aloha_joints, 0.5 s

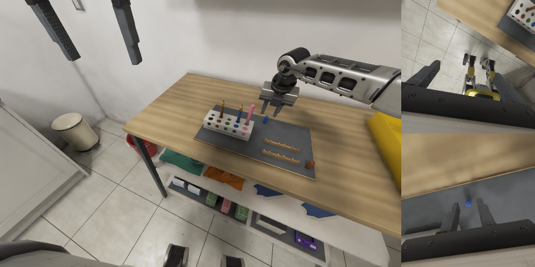R joints 89 26 -94 63 -99 78 -125, 609 -188 67, 20 -6 -98, -28 -96 0, 36. L joints 140 50 -104 104 -53 106 -124, 354 220 339, 0 0 -100, 0 -100 0, 110. Torso joints 407. Base. Camera 119 13 421, 68 11 -73, 16 -99 0
[2.440, 0.870, -1.815, 1.818, -0.925, 1.850, -2.167, 1.00, 1.550, 0.448, -1.642, 1.097, -1.724, 1.368, -2.190, 0.33, 0.407, 0.000, 0.000, 0.000]

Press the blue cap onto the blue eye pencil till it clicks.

[2.440, 0.870, -1.815, 1.818, -0.925, 1.850, -2.167, 1.00, 1.498, 0.434, -1.658, 1.074, -1.747, 1.313, -2.186, 0.33, 0.408, 0.000, 0.000, 0.000]
